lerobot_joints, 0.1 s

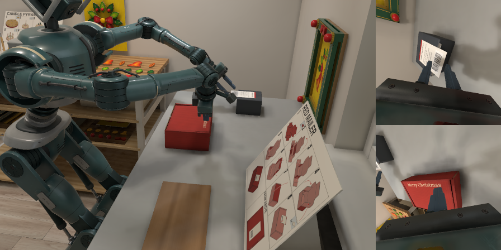R joints 94 18 -95 67 -65 68 -138, 559 4 908, -2 46 -89, 5 -88 -46, 0. L joints 102 63 -119 91 59 -33 -39, 621 390 874, 73 0 -68, -68 -1 -73, 32. Torso joints 311. Base. Camera 667 -1045 1408, -14 88 -45, 99 17 2
{"right_j1.pos": 93.5, "right_j2.pos": 17.8, "right_j3.pos": -95.1, "right_j4.pos": 67.0, "right_j5.pos": -65.2, "right_j6.pos": 68.1, "right_j7.pos": -138.3, "right_grip.pos": 0, "left_j1.pos": 101.5, "left_j2.pos": 63.3, "left_j3.pos": -118.6, "left_j4.pos": 91.5, "left_j5.pos": 58.7, "left_j6.pos": -33.0, "left_j7.pos": -39.3, "left_grip.pos": 29, "t1.pos": 311.1, "forward.pos": 0.0, "left.pos": 0.0, "turn_left.pos": 0.0}

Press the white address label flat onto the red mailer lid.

{"right_j1.pos": 93.5, "right_j2.pos": 17.8, "right_j3.pos": -95.1, "right_j4.pos": 67.0, "right_j5.pos": -65.2, "right_j6.pos": 68.1, "right_j7.pos": -138.4, "right_grip.pos": 0, "left_j1.pos": 100.5, "left_j2.pos": 61.5, "left_j3.pos": -118.6, "left_j4.pos": 88.9, "left_j5.pos": 60.0, "left_j6.pos": -31.5, "left_j7.pos": -40.5, "left_grip.pos": 14, "t1.pos": 311.1, "forward.pos": 0.0, "left.pos": -0.1, "turn_left.pos": 0.0}
